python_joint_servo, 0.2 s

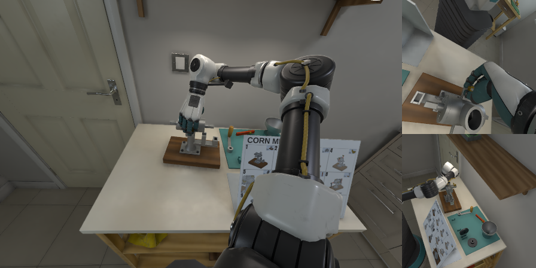R joints -11 116 81 -38 90 53, 382 -439 210, 12 -14 -98, -41 89 -18, 11, tips 12 32 124, 21 48 121, 5 68 125, -13 66 122, -28 60 110. Torso joints 260. Base. Head -52 34. Camera 98 -76 549, 45 -64 -62, -78 -62 8
arm.servo_j([-0.199, 2.028, 1.413, -0.668, 1.572, 0.924])
arm.gripper.move(0.011)
arm.move_thumb(0.012, 0.032, 0.124)
arm.move_index(0.021, 0.048, 0.121)
arm.move_middle(0.005, 0.068, 0.125)
arm.move_ring(-0.013, 0.066, 0.122)
arm.move_little(-0.028, 0.060, 0.110)
torso.move(0.260)
base.move(0.000, 0.000, 0.000)
head.move(-0.901, 0.599)

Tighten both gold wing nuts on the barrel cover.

arm.servo_j([-0.204, 2.035, 1.413, -0.660, 1.569, 0.921])
arm.gripper.move(0.024)
arm.move_thumb(0.014, 0.030, 0.124)
arm.move_index(0.020, 0.072, 0.124)
arm.move_middle(0.004, 0.066, 0.125)
arm.move_ring(-0.012, 0.064, 0.121)
arm.move_little(-0.028, 0.065, 0.110)
